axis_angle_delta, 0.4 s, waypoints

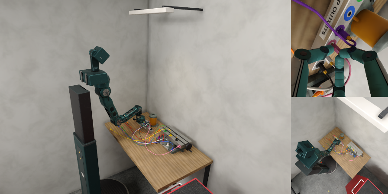R 573 2 927, 71 -9 -70, 69 -9 71, 9, tips 0 -21 152, 8 4 148, -7 4 148. Base. Camera -559 -1320 1940, 59 71 -37, 77 -64 2

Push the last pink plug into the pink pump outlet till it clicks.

position: -0.1 0.0 -0.1; rotation: -0.22 0.97 -0.05 0.1; gripper: 1.7; thumb: 0.0 -0.1 0.1; index: -2.0 -1.2 -1.7; middle: 2.0 -1.1 -1.7
base: 0.0 0.0 0.0
